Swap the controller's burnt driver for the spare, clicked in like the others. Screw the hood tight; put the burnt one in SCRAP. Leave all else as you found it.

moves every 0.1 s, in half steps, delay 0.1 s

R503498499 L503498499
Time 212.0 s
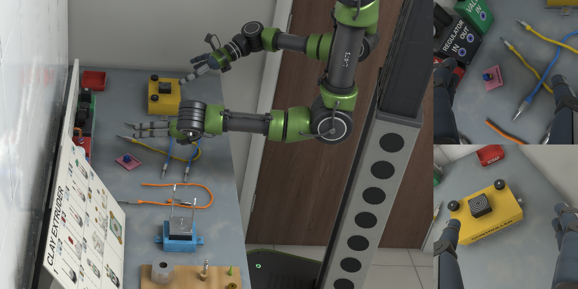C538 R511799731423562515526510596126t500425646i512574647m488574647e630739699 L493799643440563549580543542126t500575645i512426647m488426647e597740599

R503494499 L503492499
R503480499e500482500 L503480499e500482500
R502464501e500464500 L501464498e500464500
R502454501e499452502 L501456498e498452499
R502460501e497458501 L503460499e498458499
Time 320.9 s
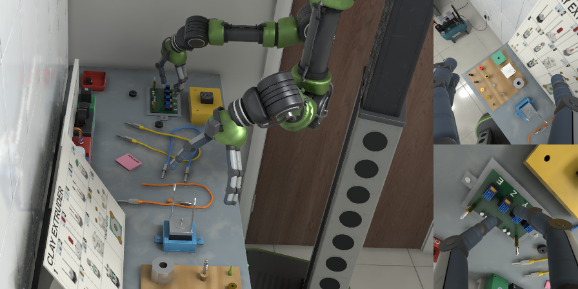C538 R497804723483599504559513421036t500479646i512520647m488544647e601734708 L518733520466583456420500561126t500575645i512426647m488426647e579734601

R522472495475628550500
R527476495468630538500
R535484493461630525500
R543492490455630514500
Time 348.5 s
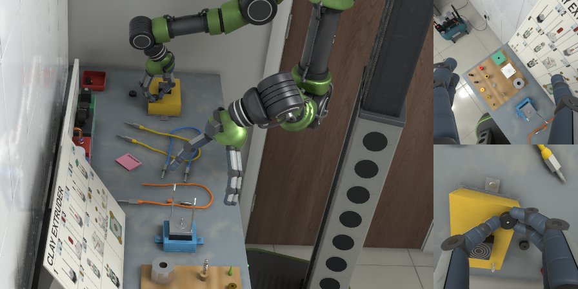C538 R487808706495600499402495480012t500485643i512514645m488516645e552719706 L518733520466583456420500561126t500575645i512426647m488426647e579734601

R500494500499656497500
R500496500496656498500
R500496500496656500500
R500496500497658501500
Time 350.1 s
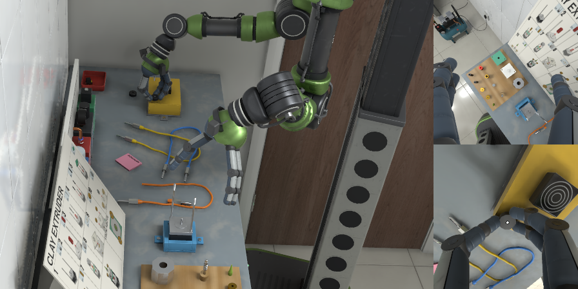C538 R485807706503600502579496561013t500485644i512513645m488515645e582731709 L518733520466583456420500561126t500575645i512426647m488426647e579734601

Rt500530484i500479490
Rt500524488i500483492m500479491
R506494501499498502500t500510496i500493497m500492497
R506492501499490502500t500499500i500501500m500501500
R504490500500470500500t500498500i500502500m500502500
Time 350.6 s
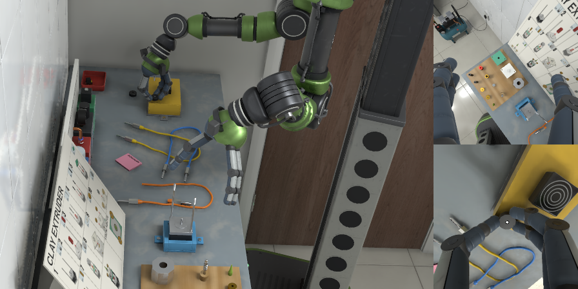C538 R486807706503600502578497563016t500482645i512515645m488516646e582731709 L518733520466583456420500561126t500575645i512426647m488426647e579734601

R503486499500444500500t500498500i500503500m500503500
R504486497500410500500t500498499i500504500m500504500
R504488497500380500500t500498499
R503492499500360500500
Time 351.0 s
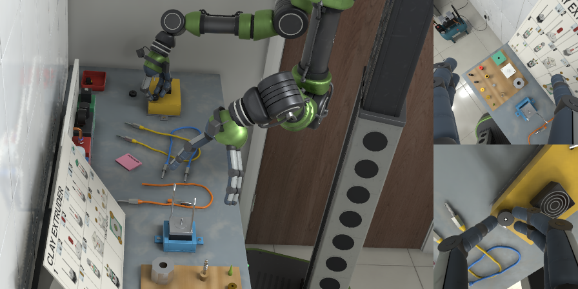C538 R486806706502600504549495587022t500479644i512518646m488520646e578730710 L518733520466583456420500561126t500575645i512426647m488426647e579734601

R503494499498350499500t500498500i500503500m500502500
R503496499498346499500t500498501i500503501m500502501
R504496500496346498500t500498501i500503501m500502501
R506496501496346498500t500498501
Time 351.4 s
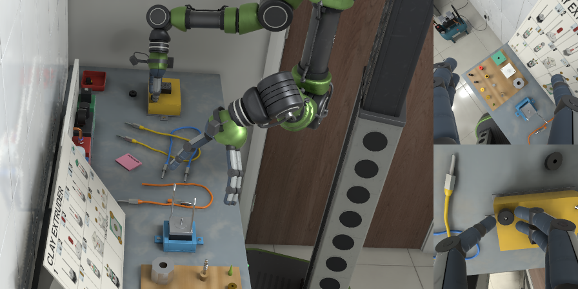C538 R486805706498600504462495592028t500477645i512522646m488522647e565726712 L518733520466583456420500561126t500575645i512426647m488426647e579734601

R506496501497346496500i500502500m500501500
R506496501499344497500m500501500
R504496502499344497500i500501500
R504496502499344497500
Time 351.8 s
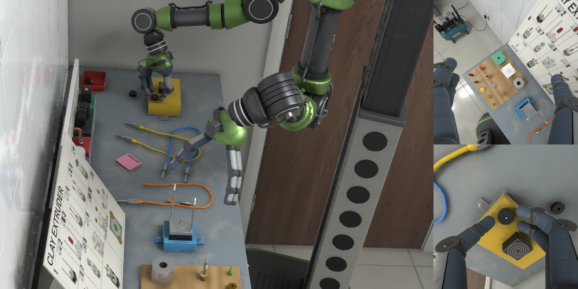C538 R486805706496600501406496534029t500476645i512523646m488523647e555720710 L518733520466583456420500561126t500575645i512426647m488426647e579734601

R504496502499346497500
R505498503501346498500
R503498504501344498500
R503498504501344498500
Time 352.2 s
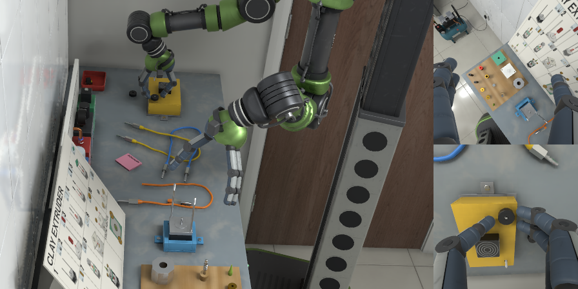C538 R486805706496600498407496464030t500476645i512523646m488523647e554720705 L518733520466583456420500561126t500575645i512426647m488426647e579734601

R502496505503344499500
R503498504503344499500
R502498505503344499500
R501498503503344499500
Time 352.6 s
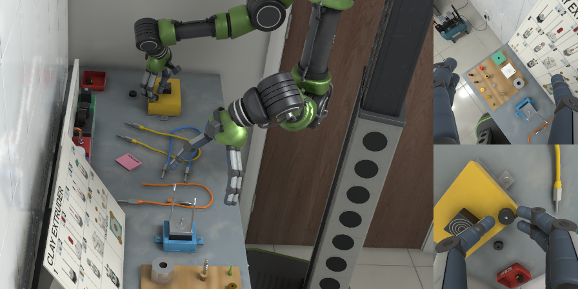C538 R486805707499600496464496407030t500476645i512523646m488523647e563725703 L518733520466583456420500561126t500575645i512426647m488426647e579734601

R501498503502344501500
R501498503502344501500
R501498503502346501500
R500500500501346503500
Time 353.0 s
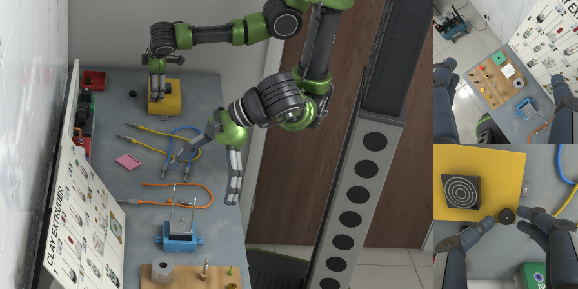C538 R486805706503600496553495415030t500476645i512523646m488523647e576729704 L518733520466583456420500561126t500575645i512426647m488426647e579734601

R500504500501348503500
R500508500500364504500
R499510502500386504500
R499508502500424504500
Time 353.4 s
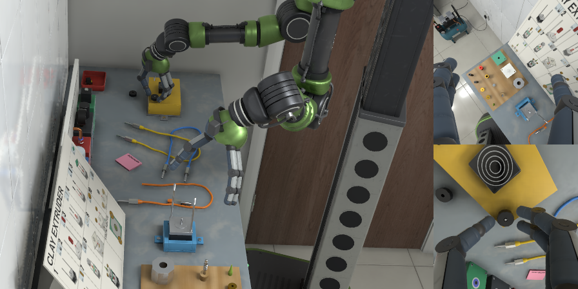C538 R486806706505600499593495465030t500476645i512523646m488523647e584732706 L518733520466583456420500561126t500575645i512426647m488426647e579734601

hold
hold
hold
R504500502
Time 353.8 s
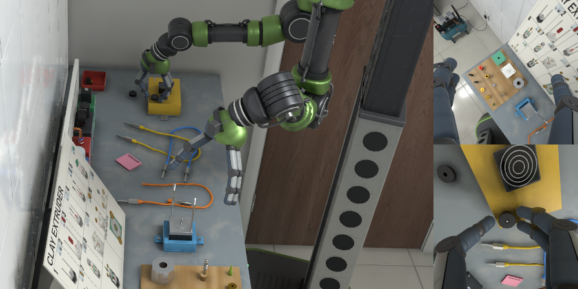C538 R485807706503600500598496482030t500476645i512523646m488523647e585732707 L518733520466583456420500561126t500575645i512426647m488426647e579734601

hold
Rt500503500i500497500m500497500
Rt500504500i500496500m500495500
R503500499500502500500t500504500i500496500m500495500
R503500499500506500500t500504500i500496500m500495500
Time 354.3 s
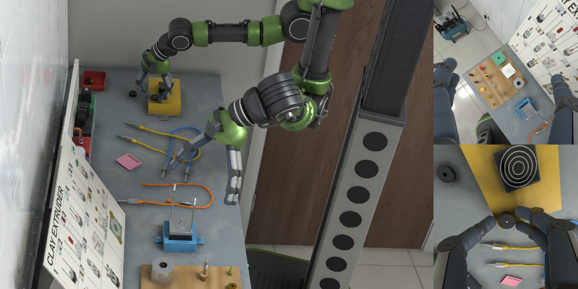C538 R486807706503600499598497482023t500479645i512520646m488519647e585732707 L518733520466583456420500561126t500575645i512426647m488426647e579734601

R503498499500512500500t500504500i500496500m500496500
R502498501500532500500t500504499i500497499m500497499
R501498503500554500500t500519492i500486495m500485494
R503498504500588500500t500532482i500476489m500475488
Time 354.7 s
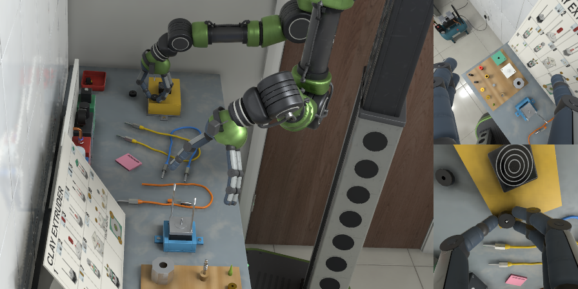C538 R486807706504600499595496469017t500482645i512516646m488516646e585732707 L518733520466583456420500561126t500575645i512426647m488426647e579734601

R503498504500616500500t500528484i500479491m500478490
R503496504500636500500i500482491
R505496503502646501500t500528483i500480490m500476488
R505496503502650501500t500531481i500477489m500473487
